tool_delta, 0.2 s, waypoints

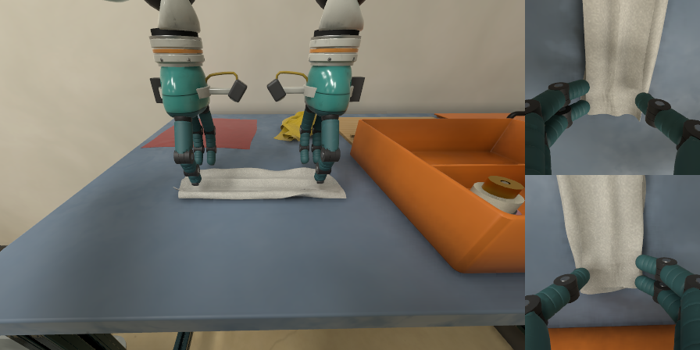R 90 159 289, 0 100 -1, -1 1 100, 45, tips 0 -32 145, 12 31 146, -12 31 146. L -105 160 285, 0 100 -1, 2 -1 -100, 45, tips 0 32 146, 12 -31 147, -12 -31 147. Base. Head 0 32. Camera 198, 0 53 85, 100 0 0

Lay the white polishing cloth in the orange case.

R500495508499500500499t500500500i500500500m500500500 L500504508501500500501t500500500i500500500m500500500 B500500500 E501500
